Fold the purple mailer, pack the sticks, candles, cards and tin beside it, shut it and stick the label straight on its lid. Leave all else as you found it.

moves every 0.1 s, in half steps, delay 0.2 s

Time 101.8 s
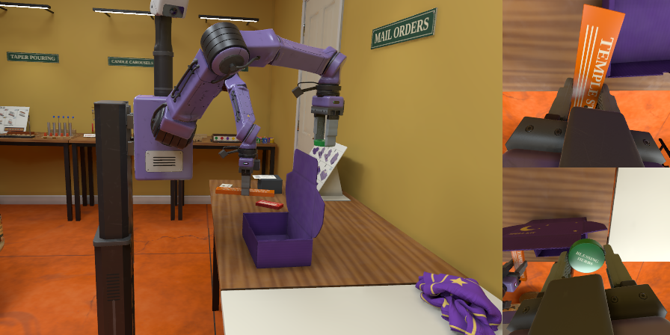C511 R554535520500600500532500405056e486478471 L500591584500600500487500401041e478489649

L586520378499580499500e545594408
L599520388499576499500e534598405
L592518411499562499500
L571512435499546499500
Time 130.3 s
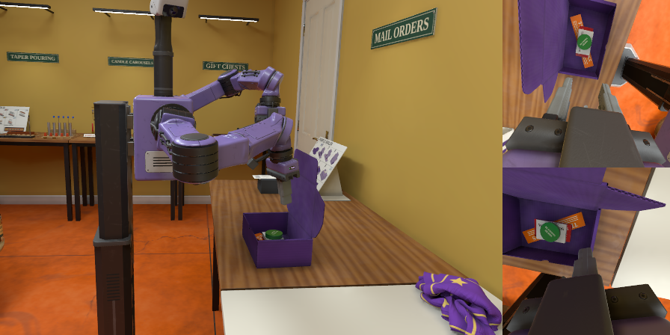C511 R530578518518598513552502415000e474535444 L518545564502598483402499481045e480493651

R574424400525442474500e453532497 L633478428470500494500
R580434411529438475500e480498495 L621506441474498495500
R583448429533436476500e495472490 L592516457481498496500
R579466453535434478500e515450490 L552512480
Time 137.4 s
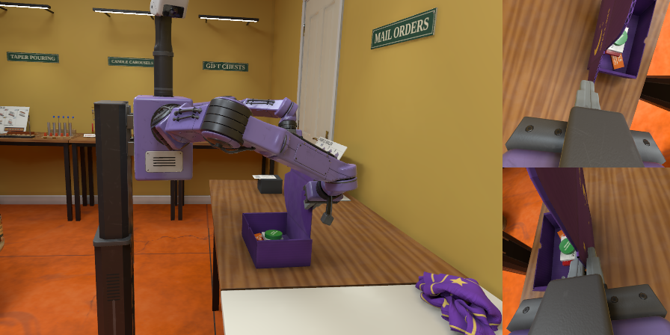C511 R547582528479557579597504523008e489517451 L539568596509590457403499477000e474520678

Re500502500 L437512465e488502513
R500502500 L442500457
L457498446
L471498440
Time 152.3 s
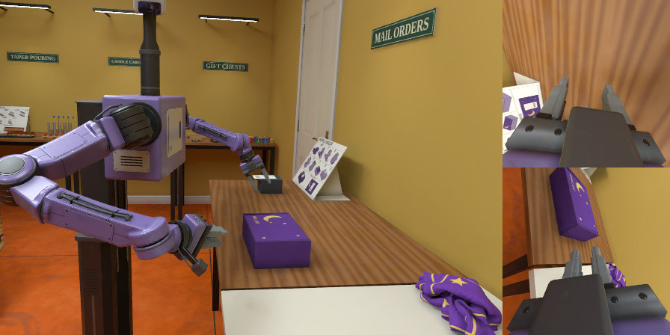C511 R486589476558526577543409499020e376553454 L517603667553585499415553500056e416533698

L453500653503490465500
L448496649503490465500
L451488643503490467500e450470475
L452484642506490470500e454506470
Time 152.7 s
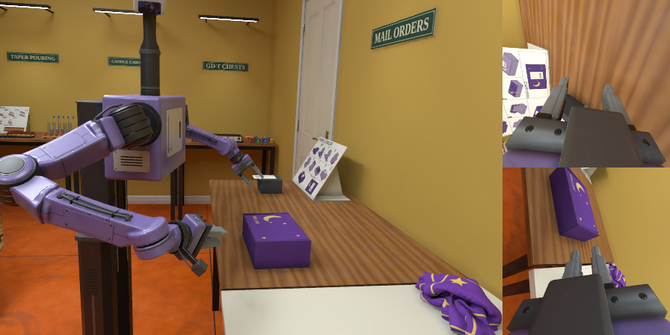C511 R486589476558526577543409499020e376553454 L511604693569573503427569495056e396534691

L457478646508490471500e452566458
L458476647506492470500e460620446
L465478626503494473500e480622451
L475482597502496480500e499592466
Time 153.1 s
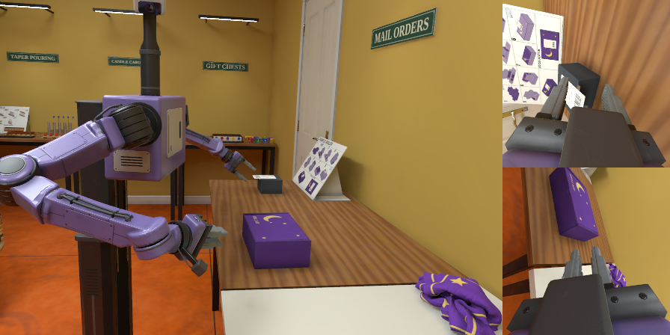C511 R486589476558526577543410499020e376553454 L503601718580560509441580493056e387535686

L488490557502498489500e507550484
L495494528
hold
hold
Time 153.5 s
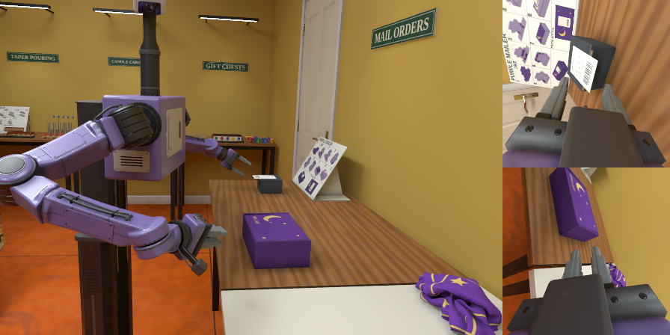C511 R486589476558527577543410499020e376553454 L499599734586550512450587493056e385552680

hold
L524512503
L548524507500502500500
L563532509
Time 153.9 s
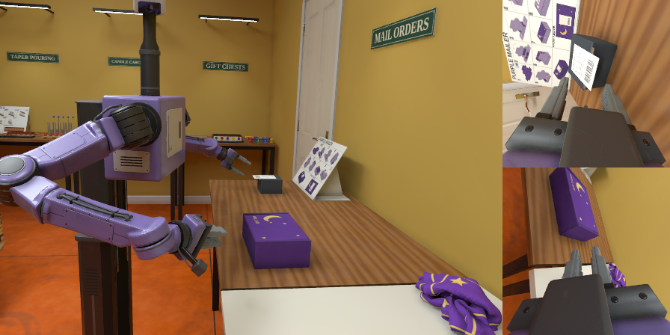C511 R486589476558526577543409499020e376553454 L499599734586550512451587493056e386552680

L560532509
L543524507
L528516505500500500460
L514508502500500500460
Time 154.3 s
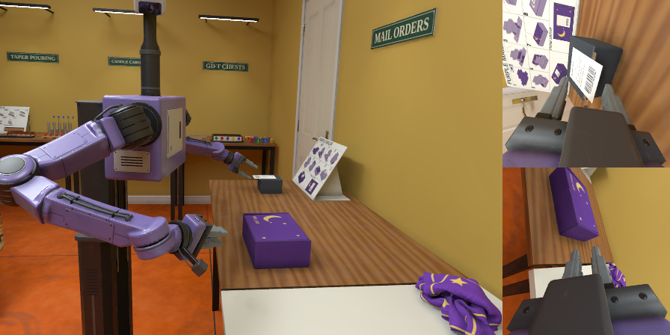C511 R486589476558527577543410499020e376553454 L509604736586550511451587494056e393554684

L507504498499500501460
L503502500
hold
hold
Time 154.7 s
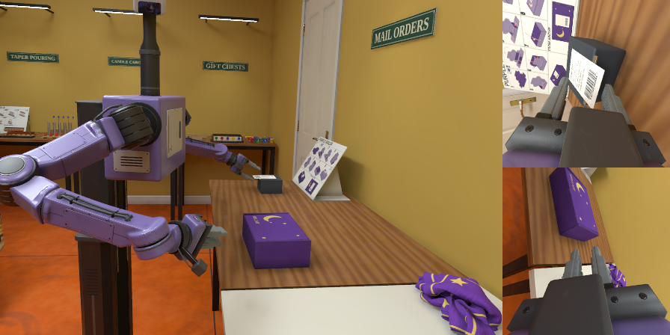C511 R486589476558526577543410499020e376553454 L511605736586550511450587493056e396555685

L500500500500500500464
hold
hold
hold
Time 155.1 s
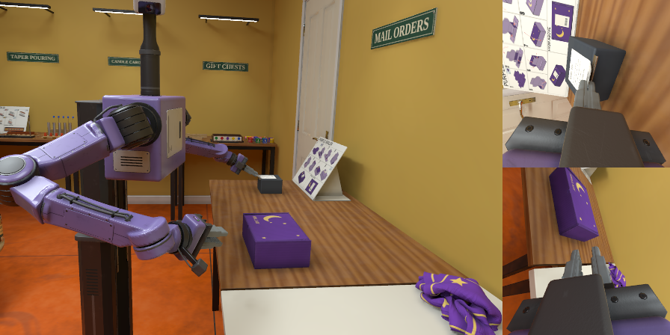C511 R486589476558526577543410499020e376553454 L512605736586550511450586493000e397555686

R538500533486506512509 L473456497
R574500564472512524500 L449412490
R602500590457516534500 L438380472e423432477
R605502590453520538500 L457378455e433430478
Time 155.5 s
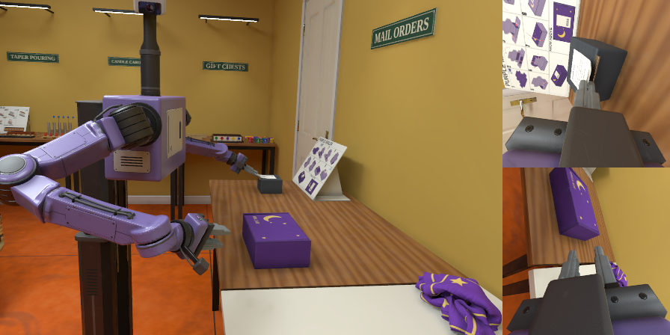C511 R489590478558531575546411501029e376552453 L510602736586550511450587493000e396555686

R595500586455518537500 L502404436e462428494
R586498583459518535500 L541432426500500500500e491422513
R576498579462518538500 L569454417500500500500e522412532
R570498574459520541500 L582464407e541400541
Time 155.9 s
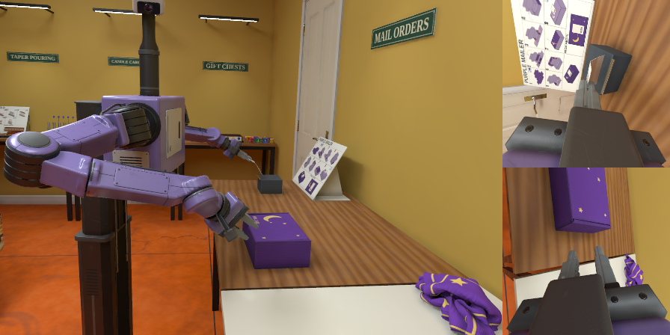C511 R506590492554561558565426517029e396537436 L504584729586551511450586493000e385542683

R566498567456522547500 L587470392e546450535
R564496566455526551500 L594478379e549516529
R562496569454526555500 L596486376
R562492577454526558500 L593492377
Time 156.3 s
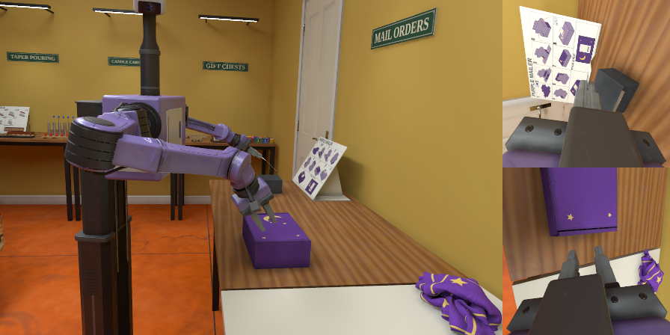C511 R519590506537587532586454524029e438526432 L519578709585551511449586493000e392529689

R558488582457522558500e697436638 L586500373
R548488572466518548500 L576506366500498500500
R534490557479512535500 L566510359
R518494531488508519500 L553512352
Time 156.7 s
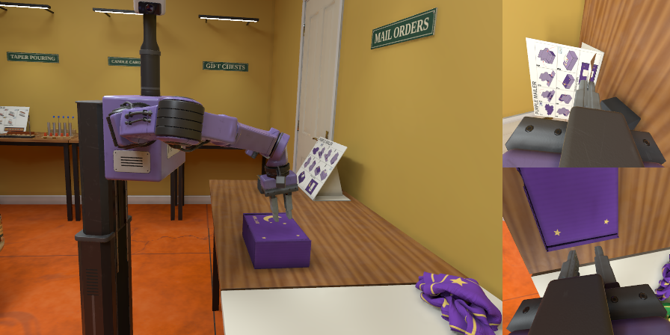C511 R528589517512599507597487519029e466517446 L532577691585551511450586493000e400538693

L542512347
L532514346
L522516345499498499500
L513516345
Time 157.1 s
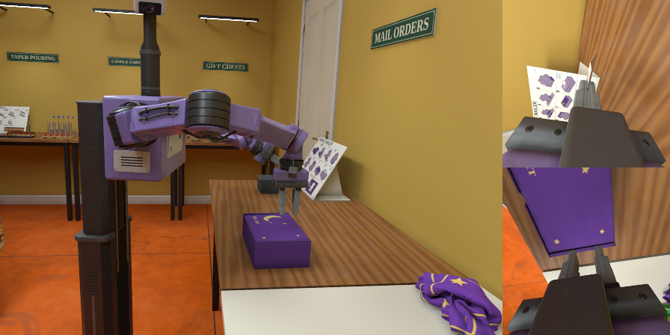C511 R532588522500600500599500515029e479513460 L541579666585551512450586493000e418540697

L505516346
R500500500 L498512344500500500500
L490512340e681430417
L485510338e669462395
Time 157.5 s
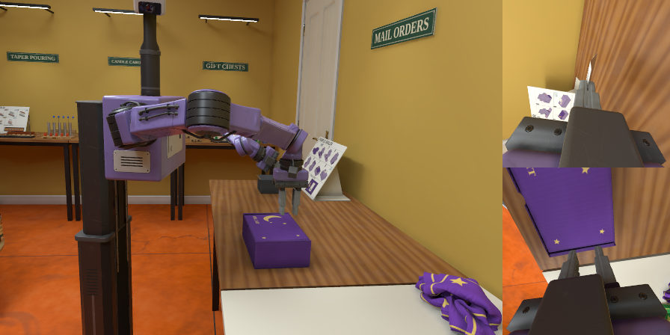C511 R532588522500600500599500515029e479513460 L543582640586550513451587493000e446525697

L480508339
L475506342
L471504344
L466502343500500500500e601518362
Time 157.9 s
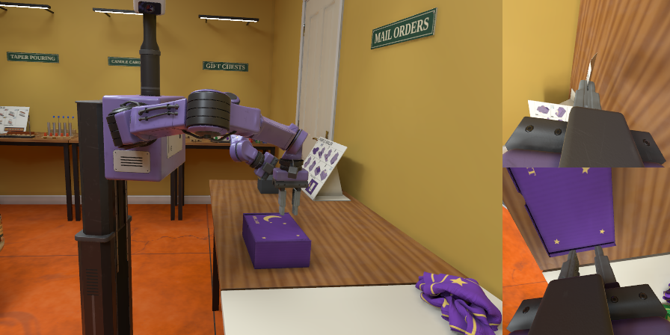C511 R532588522500600500599500515029e479513460 L540584613586550513450587493000e475516681

L462500344e584528357
L459498344e569530353
L458498346e553524350
L457496347e537522346
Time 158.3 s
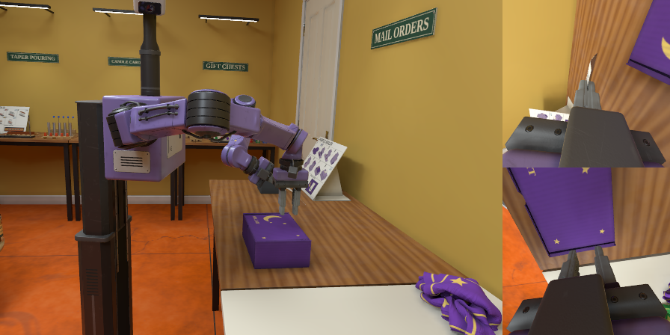C511 R532588522500600500599500515029e479513460 L535584587586550513450587493000e493518657

L454496347e522522345
L451496350e508520351
L451494356e495518359
L459494383e488512384
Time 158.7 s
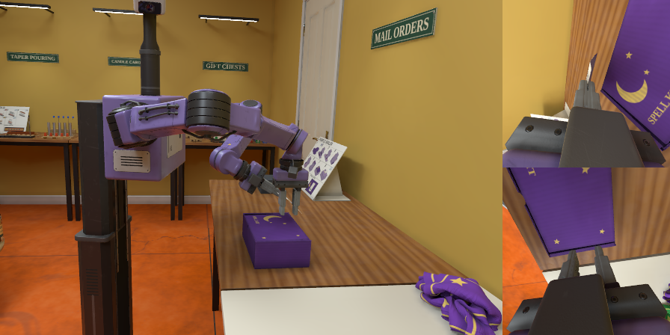C511 R532588522500600500599500515029e479513460 L527583561586550514451587493000e501522631

L470494415e486506416
L484498455e491508456
Re501496501 Le497504483
hold
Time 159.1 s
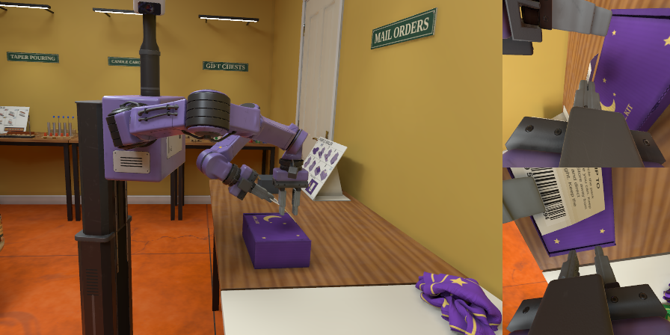C511 R532588522500600500599500515029e479513460 L520583542586550514451587493000e499524610

hold
hold
hold
L499502499
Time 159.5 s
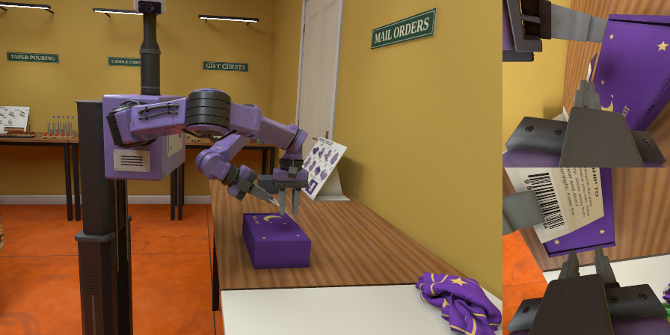C511 R532588522500600500599500515029e479513460 L520583541586550513450587493000e498525608

L499518499499498499500
L494536497
L494542497
L491538497e497522489
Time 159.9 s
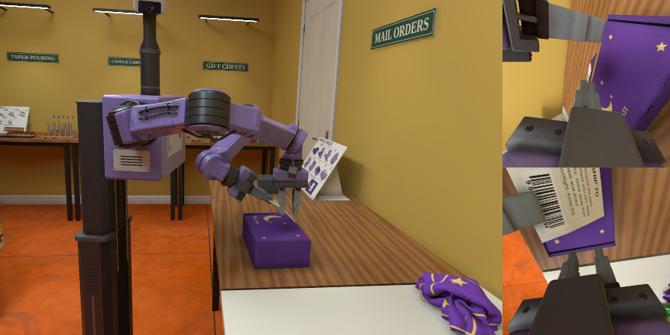C511 R532588522500600500599500515029e479513460 L520584541586550513451587492000e498525608

L489532498e497524492
R499502507 L481534496
R493514537500498497500 L479534496
R486530574501498496500e528512537 L479540496
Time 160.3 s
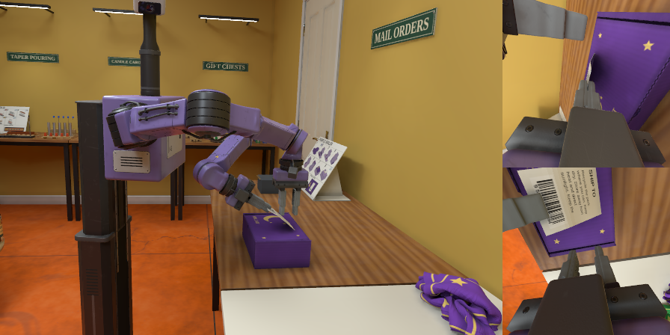C511 R532588522500600500599500515029e479513460 L518591540586550514451587492000e497530605

R479542604e542516561 L483540498
R480546612e545520572 L487542499
R484552584e536522561 L492538500
R492556544e522526537 L494532500
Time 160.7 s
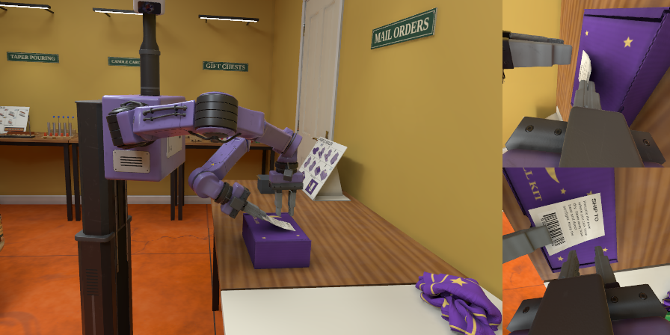C511 R530593534502600500599498516029e483514465 L515597540586549514451587492000e496532602

R499556513e512530517 L496522499
R500552500e506530505
R501540499
R500530500 Le500508503
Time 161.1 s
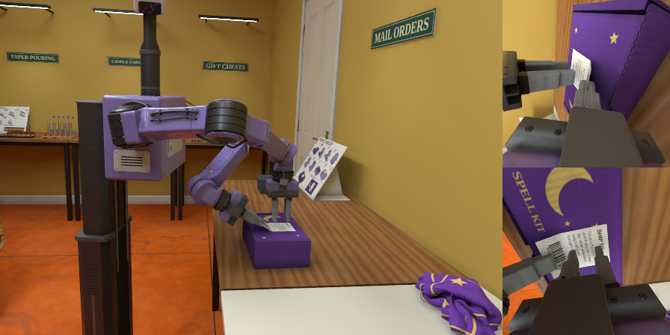C511 R528602542502600500599498516029e488518473 L514602540586550514451587492000e496535601

L500498500e501538520
Le497576538
Le487606549
L500498500500500500500e478614550
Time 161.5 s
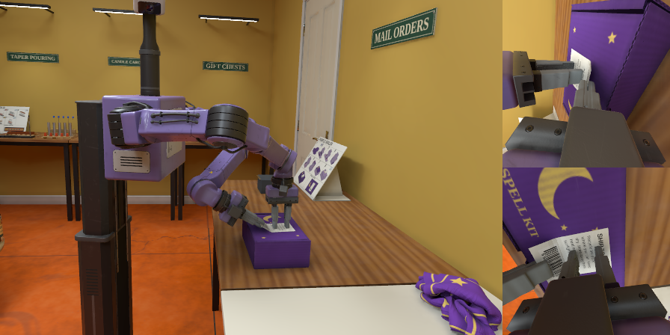C511 R529606542502600500599498516028e488521474 L514603540586550513451587492000e496537601

Le466614545
Le457608537
Le450600530
Le447590522
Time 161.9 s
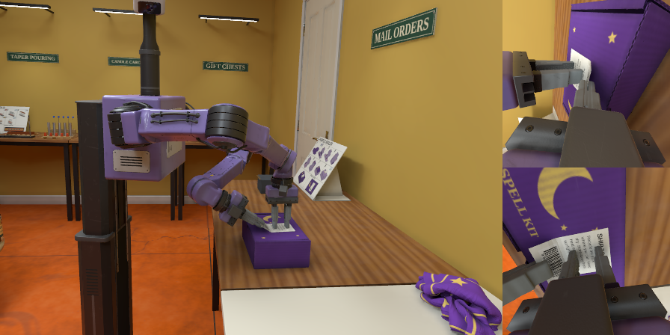C511 R529606542503600500599497516028e488521474 L514603540585550514450586492000e493555609

Le444582516
Le442576512
Le438570508
Le436564504
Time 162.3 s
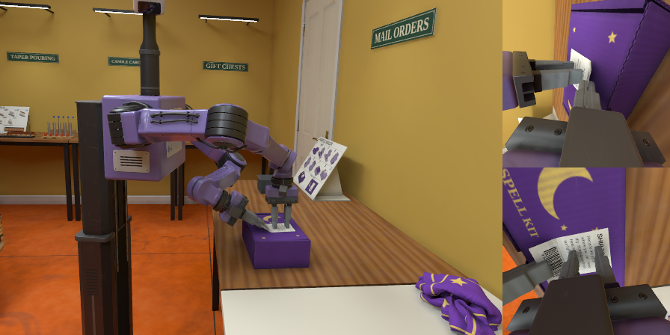C511 R529606542503600500599497516028e488521474 L514603540585550513450586492000e482574615

L500496500500498500510e443552499
L497496500501498499509e465530497
L483496498e481514494
L463496493e483512489
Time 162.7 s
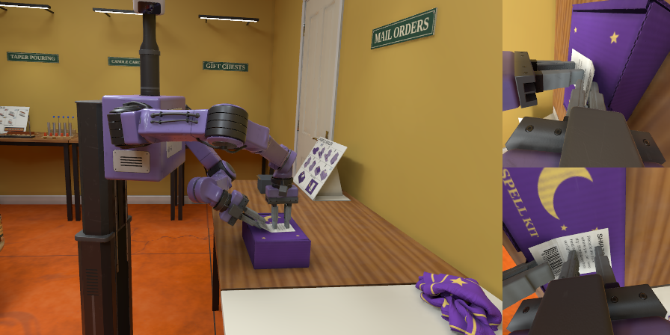C511 R529606542503600500599497516028e488521474 L514602540585550514451586491010e475581616

R500504500 L440490488
R500494500 L417478483
R486488498 L416468484
R453488492 L442474489e443528479
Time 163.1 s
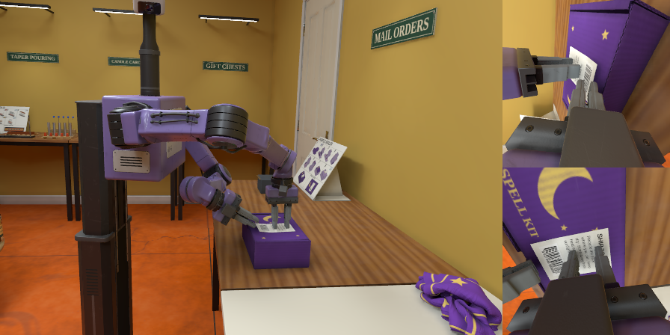C511 R529606542503600500599497516028e488521474 L507601538586550514451587492009e471584614

R430496487 L473486497500500500500
R442508489
R472518495 L500500500
R494518500
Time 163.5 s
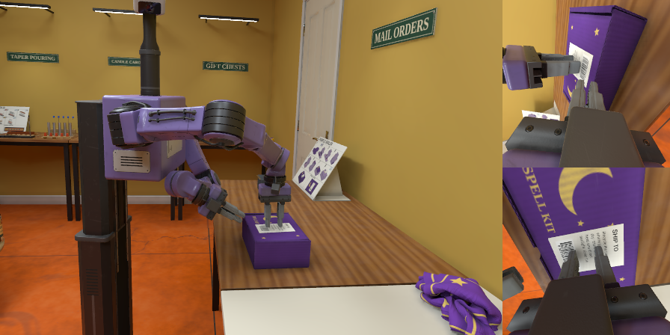C511 R521605541502600500599498516029e487519471 L498597537586550514451587492009e462589611

R501514501
R499512501
Re500512497
hold
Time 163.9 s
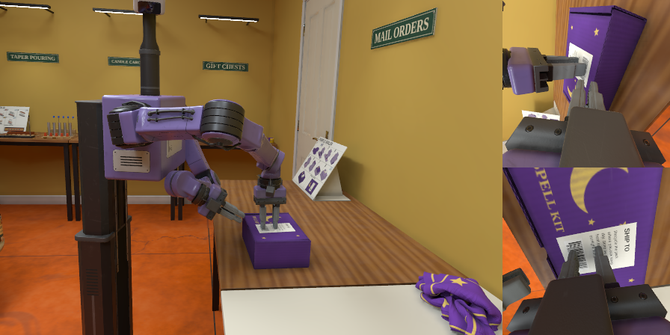C511 R519606540503600500599497516028e486519470 L498597537586550514451587492009e461589611

hold
hold
hold
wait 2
L504500501
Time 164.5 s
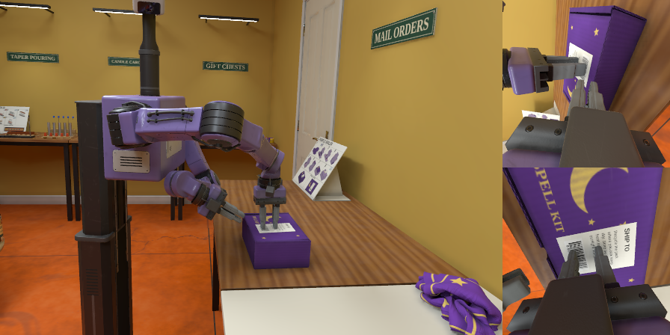C511 R519606540503600500599497516029e486519469 L498597537586550514451587492009e461589611

hold
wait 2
R503474494500498503504
R508436480500498503521
R521412454e470460459
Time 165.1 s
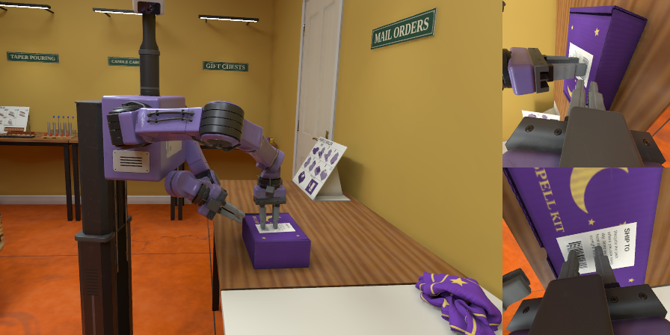C511 R519606540503600500599497516029e486519469 L498597537586550514451587492009e462589611

R530412430500500500518e460470443 L501494501
R535426412 L520466513501500496500
R541432404500500500518 L542436531501500490522
R542434402 L550416558501500490500
